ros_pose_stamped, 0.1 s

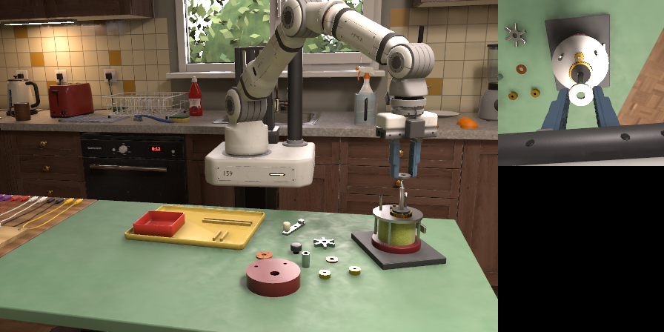R 581 425 185, 0 0 -100, -33 94 0, 30. Base. Camera 1568 271 438, -96 -17 -24, -17 99 -2
pose: {position: {x: 0.5806, y: 0.4248, z: 0.1845}, orientation: {x: 0.169, y: -0.986, z: 0.000, w: 0.002}}
gripper: {position: 0.0296}
base: {forward: 0.0000, left: 0.0000, turn_left: 0.000}

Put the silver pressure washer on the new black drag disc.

pose: {position: {x: 0.5804, y: 0.4239, z: 0.1662}, orientation: {x: 0.169, y: -0.986, z: 0.000, w: 0.002}}
gripper: {position: 0.0013}
base: {forward: 0.0001, left: 0.0000, turn_left: 0.000}
